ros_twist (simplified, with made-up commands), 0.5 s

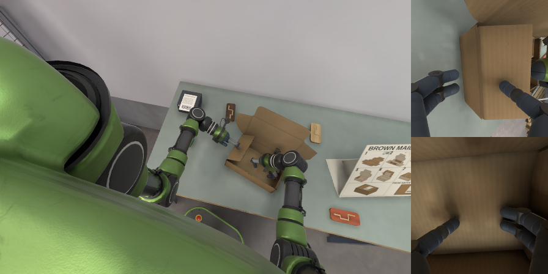R 481 -52 11, 1 0 -100, -1 -100 0, 60, tips 0 -39 137, 12 38 138, -12 38 138. L 483 132 94, 21 -56 -80, -16 -83 54, 59, tips 0 38 137, 12 -38 139, -12 -37 138. Base. Camera 83 35 926, 39 25 -89, 53 -85 0

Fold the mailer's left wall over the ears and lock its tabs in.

right_twist: {linear: {x: 0.000, y: -0.001, z: 0.000}, angular: {x: 0.00, y: 0.00, z: 0.00}}
right_gripper: {position: 0.066}
right_thumb: {thumb_x: 0.000, thumb_y: 0.000, thumb_z: 0.000}
right_index: {index_x: 0.000, index_y: -0.003, index_z: -0.001}
right_middle: {middle_x: 0.000, middle_y: 0.000, middle_z: 0.000}
left_twist: {linear: {x: 0.000, y: -0.036, z: -0.026}, angular: {x: 0.06, y: -0.01, z: 0.02}}
left_gripper: {position: 0.060}
left_thumb: {thumb_x: 0.000, thumb_y: 0.000, thumb_z: 0.000}
left_index: {index_x: 0.000, index_y: 0.000, index_z: 0.000}
left_middle: {middle_x: 0.000, middle_y: 0.000, middle_z: 0.000}
cmd_vel: {linear: {x: 0.000, y: 0.000}, angular: {z: 0.000}}
